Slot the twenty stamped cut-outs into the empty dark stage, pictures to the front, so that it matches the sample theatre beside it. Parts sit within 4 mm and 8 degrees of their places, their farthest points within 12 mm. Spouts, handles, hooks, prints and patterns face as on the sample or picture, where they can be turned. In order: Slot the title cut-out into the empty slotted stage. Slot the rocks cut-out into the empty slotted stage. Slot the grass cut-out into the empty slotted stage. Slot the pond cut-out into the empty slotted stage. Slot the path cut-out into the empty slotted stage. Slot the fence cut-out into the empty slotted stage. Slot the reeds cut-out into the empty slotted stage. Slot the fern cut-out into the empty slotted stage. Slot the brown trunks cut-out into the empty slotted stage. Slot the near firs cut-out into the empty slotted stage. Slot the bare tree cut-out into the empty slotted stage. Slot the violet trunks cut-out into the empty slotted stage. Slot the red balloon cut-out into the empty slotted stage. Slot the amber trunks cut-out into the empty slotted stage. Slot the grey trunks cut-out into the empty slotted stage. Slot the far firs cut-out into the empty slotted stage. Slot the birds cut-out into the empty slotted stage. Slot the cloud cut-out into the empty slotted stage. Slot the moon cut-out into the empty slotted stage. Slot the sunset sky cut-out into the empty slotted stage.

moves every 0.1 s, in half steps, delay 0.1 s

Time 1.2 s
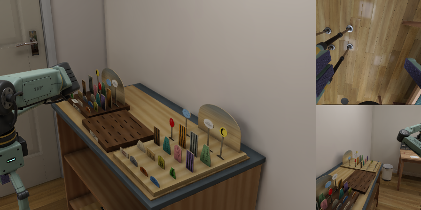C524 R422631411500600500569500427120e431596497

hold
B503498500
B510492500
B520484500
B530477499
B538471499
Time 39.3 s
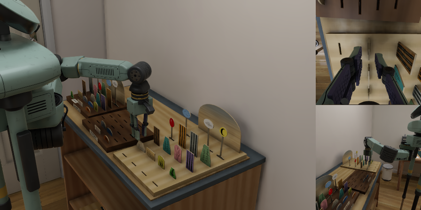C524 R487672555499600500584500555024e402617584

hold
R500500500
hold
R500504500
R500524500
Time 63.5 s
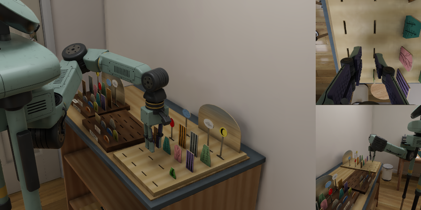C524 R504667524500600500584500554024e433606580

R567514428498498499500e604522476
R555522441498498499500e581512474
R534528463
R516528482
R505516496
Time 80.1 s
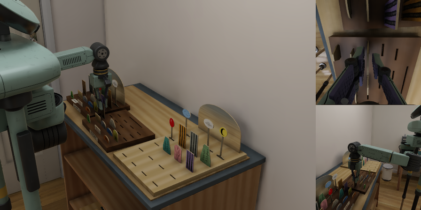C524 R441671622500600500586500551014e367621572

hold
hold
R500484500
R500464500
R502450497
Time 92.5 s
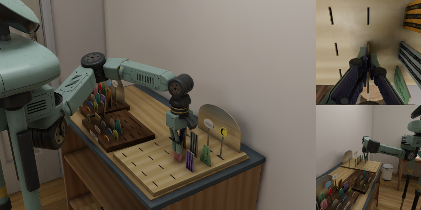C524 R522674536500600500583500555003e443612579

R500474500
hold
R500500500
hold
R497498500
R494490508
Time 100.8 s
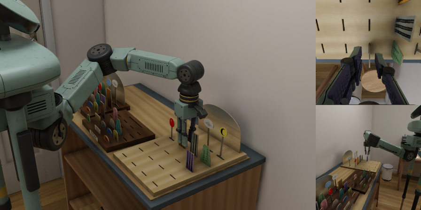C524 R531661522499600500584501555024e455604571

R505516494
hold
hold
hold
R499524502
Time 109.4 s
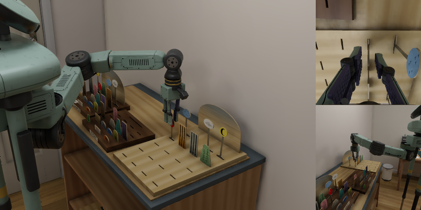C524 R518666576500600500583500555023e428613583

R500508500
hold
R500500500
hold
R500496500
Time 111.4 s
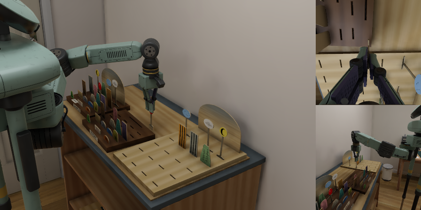C524 R491657588501600500585500553002e402611583

R401492547
R402494546
R411502540502502501500
R429512534
R455522523500502503500
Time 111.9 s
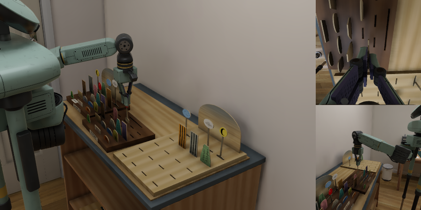C524 R467656599501600500586499551002e381614578

R476526512
R492520504
hold
R500502500
hold
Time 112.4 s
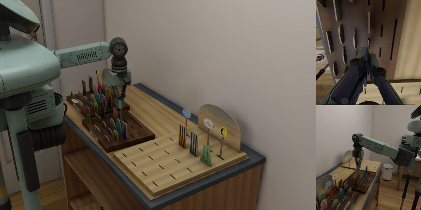C524 R464660601500600500586500551002e378616577

hold
R500502500
R500506500
R500510500
R500512500
R500512500
R500512500
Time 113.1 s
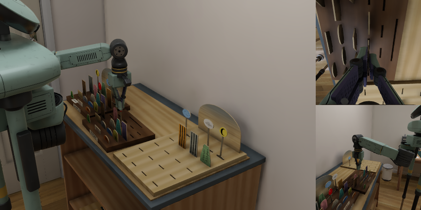C524 R464663601500600500586500551002e378618577

R500512500
R500512500
R500510500
R500506500
hold
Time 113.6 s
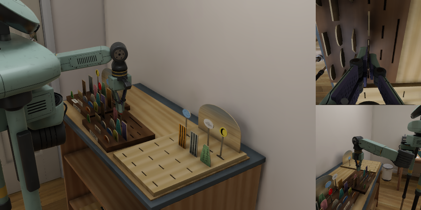C524 R464665601500600500586500551002e378619578

hold
R500500500500500500510
R500500500500500500508
hold
hold
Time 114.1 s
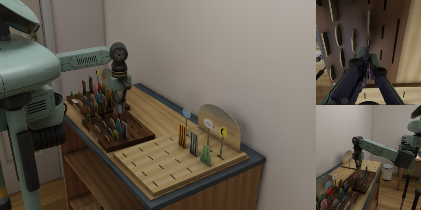C524 R464666601500600500586500551012e378619578

hold
hold
R500484500
R501464498
R505450496
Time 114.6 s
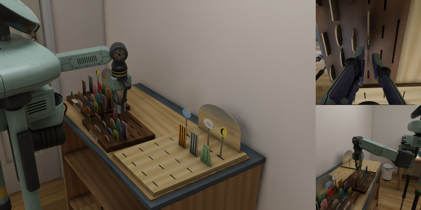C524 R464663601500600500586500551014e378617577

R513450493
R536460480
R560476461500498500500
R578488451
R584496446
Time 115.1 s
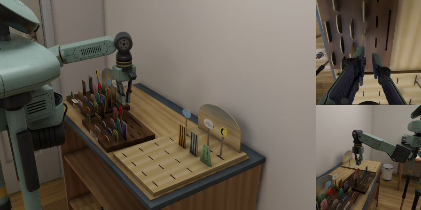C524 R473653595500600500586500552014e389611580

R588500444498498499500
R587500446
R591498444500498500500
R588498444500498500510
R588500444
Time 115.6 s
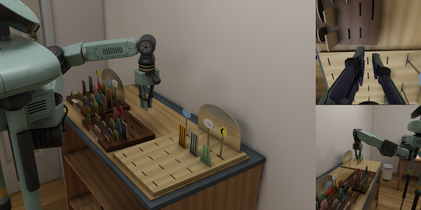C524 R497653580499600500585501553014e411607582

R586500447500498497500
R588500444501496498500
R587502446
R574512453
R559520462
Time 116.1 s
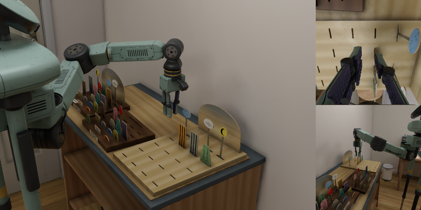C524 R521653565499600500584501555024e435605579

R538526476500498497500
R519526489
R504516498
hold
hold
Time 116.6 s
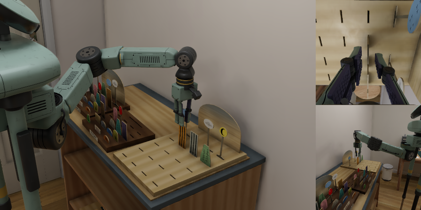C524 R528658561500600500583500556024e439607579

R500500500
R500504500
R500524500
R500544500
R500542500
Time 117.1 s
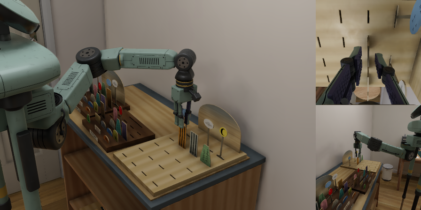C524 R528662561500600500583500556024e439608579

R500528500500500500476
R501514498
R500508500
hold
hold
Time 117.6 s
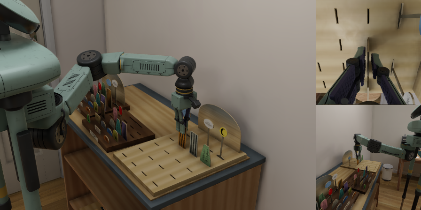C524 R528667561500600500583500556003e439611580

hold
R500496500
R500480500
R500466500
R501474498
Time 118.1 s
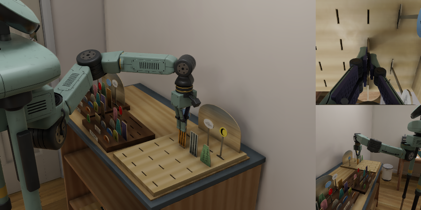C524 R528664561501600500583499556002e439610580

R501490498
hold
hold
hold
R489490504
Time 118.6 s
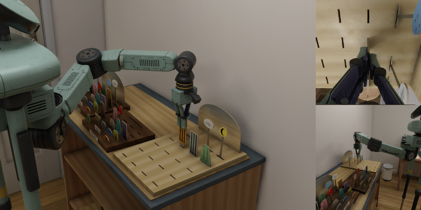C524 R528662561500600500583500556002e439609580

R476482509500502500500
R450480520
R425486529499502502500
R410490532499502502500
R406490534499504502500
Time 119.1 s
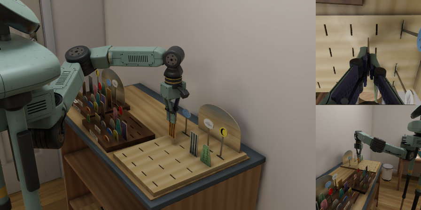C524 R513658566501600500584499554002e424608582

R402490536
R405492536499502502500
R402492536499502502500
R405494536499504502500
R416504531
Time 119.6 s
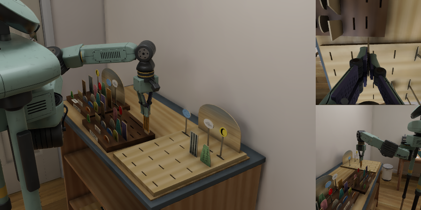C524 R487656576501600500586500552002e397609581

R429514527
R457522517502502501500
R480524507
R496518502
R499508502
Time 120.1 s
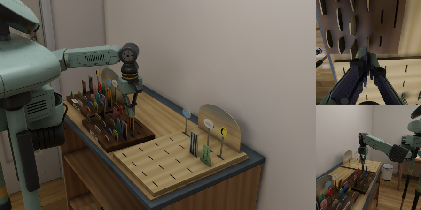C524 R476661579500600500586500550002e387613580

hold
R500500500
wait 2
R500502500
R500506500
R501510498
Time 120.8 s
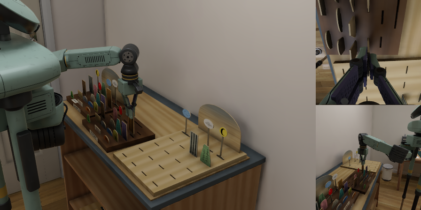C524 R476661580500600500586500551002e387613580

R501512498
R500512500
R500512500
R500512500
R500512500
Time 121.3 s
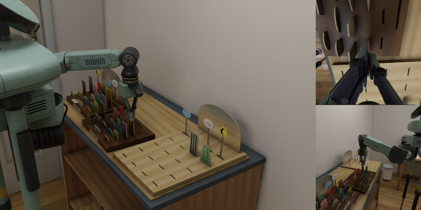C524 R476665579500600500586500551002e387615580

R500510500
R500506500
hold
hold
R500502500500500500510
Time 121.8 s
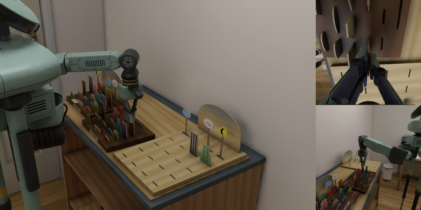C524 R476666579500600500586500551002e387616580

R500502500500500500508
hold
hold
hold
hold
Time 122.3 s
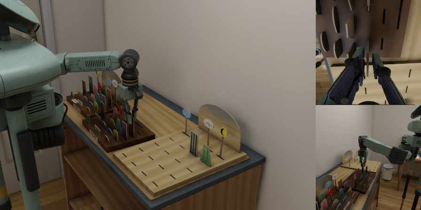C524 R476666579500600500586500551014e387616580

hold
hold
R500496500
R500482500
R500466500
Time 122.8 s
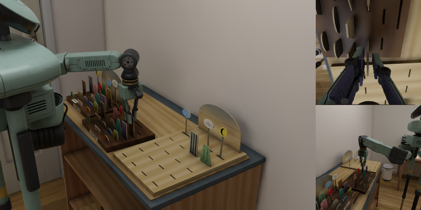C524 R476665579500600500586500551014e387615580

R505452496
R516446492
R543458477499498502500
R570474461
R590490451500498500500
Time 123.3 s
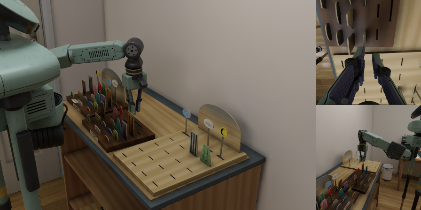C524 R485654575500600500586500551014e396608581

R597496446
R597498446500498500500
R597498446500496500510
R597498446
R596498447501498498500
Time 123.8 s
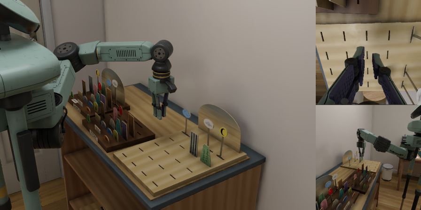C524 R511653561499600500585501553018e424604581

R596498447501498498500
R594500449500498497500
R586510453500498497500
R572520462
R547526475501498498500
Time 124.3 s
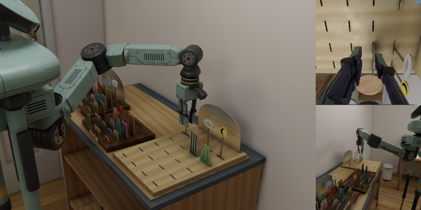C524 R535654548499600500584501555024e449604574

R521528489
R505518496
hold
hold
hold
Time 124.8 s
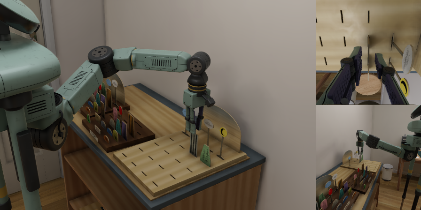C524 R537658546500600500583500555024e452605573

R500524500
R500546500
R502544501
R502528501498500499476
R500514500
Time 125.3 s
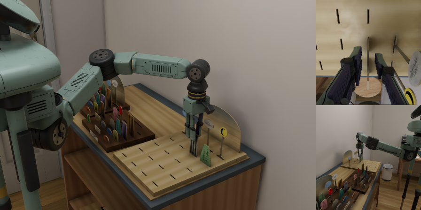C524 R538666546500600500583500555024e452609575

R499508502500500500500
hold
hold
hold
R501496498
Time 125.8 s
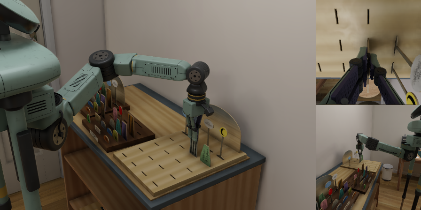C524 R537667546500600500583500555003e452610575

R500480500
R500466500
R498472499
hold
R500500500
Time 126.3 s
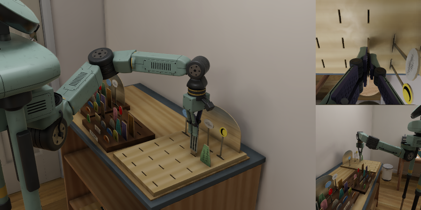C524 R537662546500600500583500555002e452607574

hold
hold
R491488508
R480478520
R457476540
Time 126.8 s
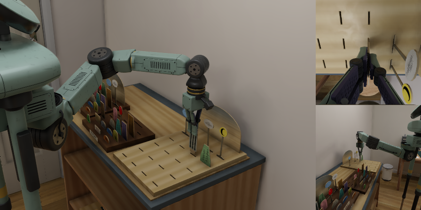C524 R535660548500600500583500555002e449606575

R438480558500502500500
R425482569
R421482570
R419482574
R420482572499502502500
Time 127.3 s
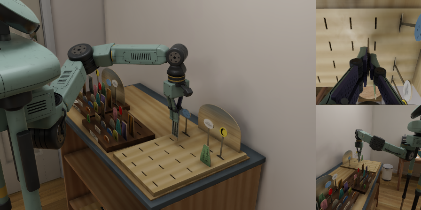C524 R516655566501600500584499555002e427605581

R423482572
R421484573
R423482572502502501500
R421482570e426496494
R420482572
